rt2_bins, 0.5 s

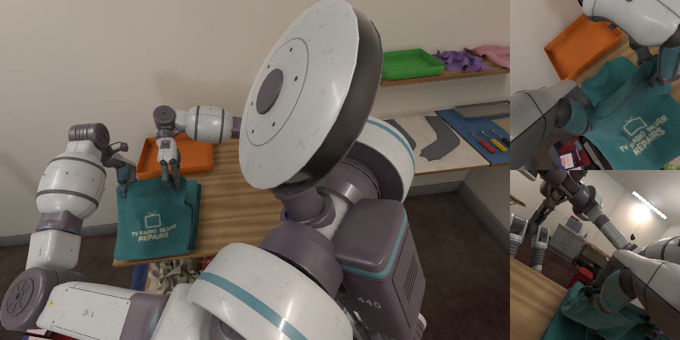R 639 -67 963, -29 34 -89, -58 68 45, 0, tips 20 44 153, 30 64 155, 3 62 155. L 763 55 953, -30 42 -86, -50 70 52, 0, tips 4 -61 149, 28 -65 154, 6 -85 154. Base. Camera -2 278 1660, 44 -56 -71, -82 -56 -6

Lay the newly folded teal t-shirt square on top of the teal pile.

0 141 114 106 129 128 128 255 128 128 128 128 128 128 128 128 128 141 113 107 138 135 128 255 128 128 128 128 128 128 128 128 128 128 128 128
